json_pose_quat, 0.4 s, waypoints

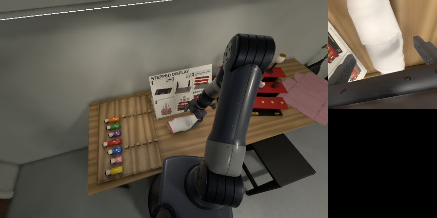R 433 40 93, -15 31 -94, -90 -43 1, 110. Base. Head 6 57. Camera 11 161 825, 54 6 -84, 10 -99 0
{"arm": {"position": [0.433, 0.040, 0.093], "rotation": [0.091, -0.833, 0.526, 0.148], "gripper": 0.110}, "base": [0.000, 0.000, 0.000], "head": [0.105, 0.995]}

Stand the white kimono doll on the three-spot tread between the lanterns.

{"arm": {"position": [0.422, 0.061, 0.031]}}
